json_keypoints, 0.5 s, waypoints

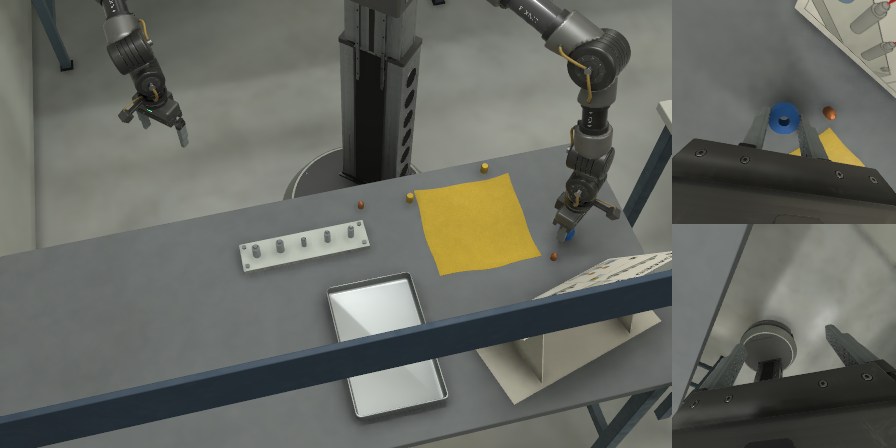R 504 -274 172, 0 0 -100, 0 -100 0, 110. L 181 697 35, 0 0 -100, 98 -18 0, 38. Base. Camera 1358 783 1690, -46 -30 -84, -51 86 -3
{"right": {"points": [504.3, -273.8, 292.3, 504.4, -208.8, 172.3, 504.3, -338.8, 172.3]}, "left": {"points": [181.1, 696.1, 154.6, 209.9, 691.4, 34.7, 153.0, 701.6, 34.5]}, "base": [0.0, 0.0, 0.000]}

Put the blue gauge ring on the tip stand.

{"right": {"points": [503.6, -274.4, 292.4, 503.8, -209.3, 172.4, 503.7, -339.3, 172.4]}, "left": {"points": [218.7, 636.9, 238.0, 242.7, 632.8, 118.1, 195.6, 641.3, 117.9]}, "base": [0.2, 0.0, 0.000]}
